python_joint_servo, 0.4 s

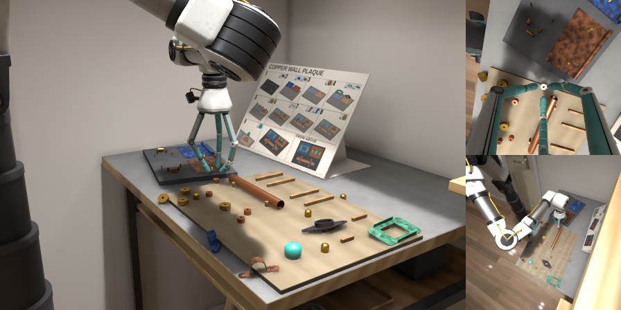R joints 46 46 -74 116 56 -88 92, 463 -172 49, 0 0 -100, 90 -43 0, 28, tips 0 -20 199, 17 10 199, -18 10 199. Torso joints 478. Base. Camera -274 -927 406, 69 66 -29, 69 -73 -1
arm.servo_j([0.811, 0.803, -1.299, 2.029, 0.979, -1.531, 1.609])
arm.gripper.move(0.028)
arm.move_thumb(0.000, -0.020, 0.199)
arm.move_index(0.017, 0.010, 0.199)
arm.move_middle(-0.018, 0.010, 0.199)
torso.move(0.478)
base.move(0.000, 0.000, 0.000)

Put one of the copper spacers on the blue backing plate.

arm.servo_j([0.784, 0.786, -1.317, 1.984, 0.937, -1.495, 1.595])
arm.gripper.move(0.027)
arm.move_middle(-0.017, 0.011, 0.200)
